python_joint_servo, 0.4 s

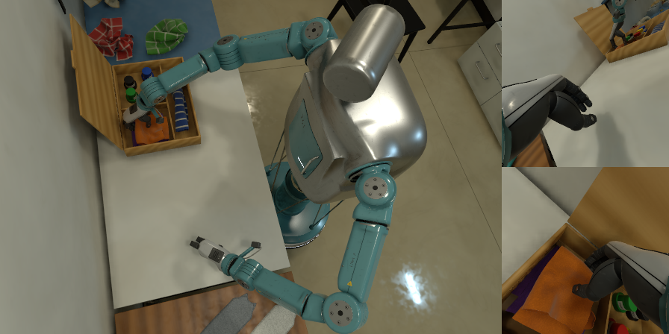R joints 60 26 -56 54 41 -58 30, 637 -267 45, -16 1 -99, 98 -8 -16, 32, tips 15 24 124, 21 71 125, 4 71 125. L joints 68 63 -99 100 57 -1 23, 493 221 83, 18 -33 -93, -77 53 -34, 17, tips 15 -31 124, 21 -62 125, 4 -62 125. Torso joints 321. Base. Camera 531 404 1275, -20 -33 -92, -96 23 12
right.servo_j([1.051, 0.446, -0.979, 0.935, 0.719, -1.009, 0.518])
right.gripper.move(0.032)
right.move_thumb(0.015, 0.024, 0.124)
right.move_index(0.021, 0.071, 0.125)
right.move_middle(0.004, 0.071, 0.125)
left.servo_j([1.189, 1.099, -1.736, 1.748, 0.988, -0.024, 0.405])
left.gripper.move(0.017)
left.move_thumb(0.015, -0.031, 0.124)
left.move_index(0.021, -0.062, 0.125)
left.move_middle(0.004, -0.062, 0.125)
torso.move(0.321)
base.move(0.000, 0.000, 0.000)

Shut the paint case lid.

right.servo_j([1.056, 0.449, -0.977, 0.944, 0.718, -1.016, 0.521])
right.move_index(0.021, 0.071, 0.126)
left.gripper.move(0.016)
left.move_thumb(0.014, -0.031, 0.124)
left.move_index(0.021, -0.063, 0.125)
left.move_middle(0.004, -0.063, 0.125)
